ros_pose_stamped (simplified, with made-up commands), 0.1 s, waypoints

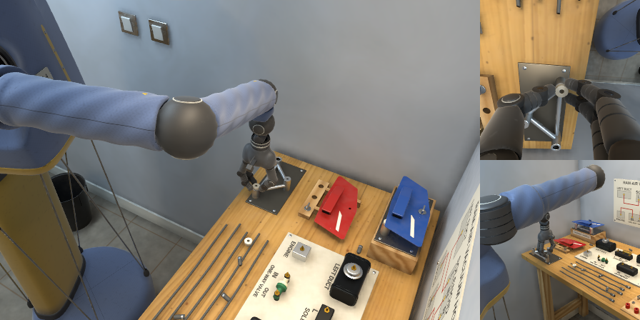R 746 18 62, -2 2 -100, -92 39 3, 15, tips 0 -19 176, 15 17 177, -15 19 178. Base. Camera 793 -991 1067, -8 74 -66, 99 11 0
pose: {position: {x: 0.7463, y: 0.0182, z: 0.0619}, orientation: {x: 0.554, y: -0.832, z: -0.015, w: 0.003}}
gripper: {position: 0.0151}
thumb: {thumb_x: 0.0000, thumb_y: -0.0193, thumb_z: 0.1760}
index: {index_x: 0.0152, index_y: 0.0174, index_z: 0.1773}
middle: {middle_x: -0.0152, middle_y: 0.0191, middle_z: 0.1777}
base: {forward: 0.0000, left: 0.0000, turn_left: 0.000}

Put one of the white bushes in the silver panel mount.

pose: {position: {x: 0.7465, y: 0.0180, z: 0.0617}, orientation: {x: 0.554, y: -0.832, z: -0.014, w: 0.002}}
gripper: {position: 0.0200}
thumb: {thumb_x: 0.0000, thumb_y: -0.0223, thumb_z: 0.1760}
index: {index_x: 0.0152, index_y: 0.0204, index_z: 0.1773}
middle: {middle_x: -0.0152, middle_y: 0.0221, middle_z: 0.1777}
base: {forward: 0.0003, left: -0.0006, turn_left: 0.000}
